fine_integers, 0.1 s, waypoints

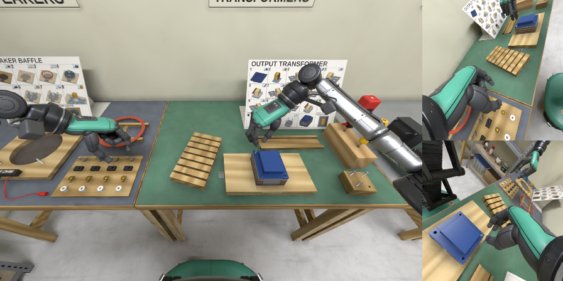R 478 -165 136, -2 1 -100, -26 96 2, 18, tips 15 31 125, 24 63 126, 6 64 125, -10 40 66, -22 39 60. L 402 264 165, -12 -12 -99, -71 70 1, 26, tips 15 -18 125, 15 -75 126, 6 -43 74, -10 -40 66, -22 -39 60. Base. Head 0 42. Camera 120 0 517, 68 0 -73, 0 -100 0
47791,-16465,13584,4157,-30916,-232,1772,1452,3086,12463,2414,6348,12568,600,6369,12521,-965,4004,6568,-2164,3873,5976,40157,26416,16544,11481,-27514,884,2595,1549,-1828,12453,1515,-7525,12575,602,-4321,7397,-970,-4003,6572,-2155,-3881,5961,0,0,0,-26,7329

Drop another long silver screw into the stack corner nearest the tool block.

47906,-16474,18851,4148,-30925,-224,1805,1454,3069,12466,2412,6355,12567,599,6362,12523,-968,3995,6562,-2147,3875,5987,40151,26420,16543,11543,-27482,892,2671,1540,-1846,12452,1535,-7552,12572,576,-4305,7391,-974,-3998,6567,-2136,-3876,5962,43,45,1,-165,7290
